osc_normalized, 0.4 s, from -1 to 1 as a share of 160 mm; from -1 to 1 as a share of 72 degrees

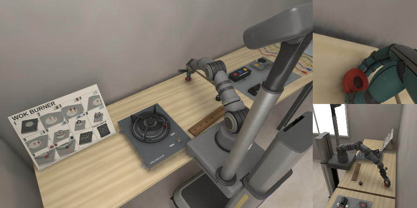R 637 -225 24, 2 -1 -100, 71 -71 2, 39, tips 13 9 105, 20 61 106, 5 60 105. Base. Camera -227 626 938, 59 -39 -71, -55 -83 -1

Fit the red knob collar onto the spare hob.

[-0.409, 0.401, 0.073, 0.000, 0.000, 0.000, 0.40, -0.004, 0.017, -0.006, -0.001, -0.008, -0.001, -0.005, -0.008, -0.004, 0.000, 0.000, 0.000]
